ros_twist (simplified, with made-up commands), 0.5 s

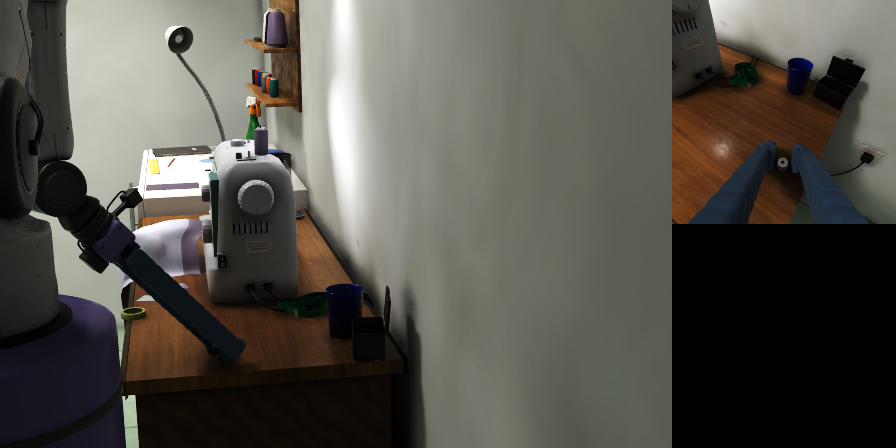R 657 -274 35, 29 -60 -75, -90 -44 1, 30. Camera -999 -213 610, 96 -15 -22, -16 -99 -2

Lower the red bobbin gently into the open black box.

twist: {linear: {x: 0.002, y: -0.001, z: -0.015}, angular: {x: 0.00, y: 0.00, z: 0.00}}
gripper: {position: 0.026}
